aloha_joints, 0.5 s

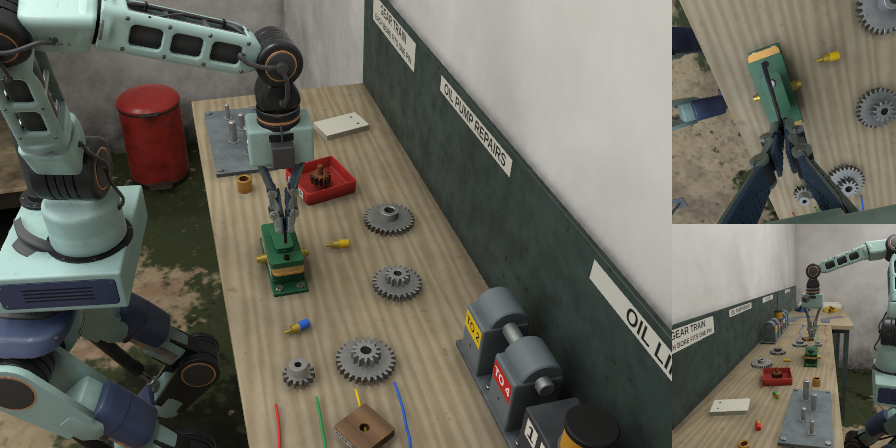R joints -83 -29 -82 116 -30 71 -83, 377 -110 128, 0 0 -100, 100 10 0, 4. Torso joints 251. Base. Camera 387 -1051 814, 6 80 -60, 100 -8 0
[-1.447, -0.498, -1.431, 2.030, -0.519, 1.236, -1.445, 0.03, 0.251, 0.000, 0.000, 0.000]

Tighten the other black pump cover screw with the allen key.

[-1.478, -0.643, -1.363, 2.036, -0.645, 1.321, -1.829, 0.00, 0.251, 0.000, 0.000, 0.000]
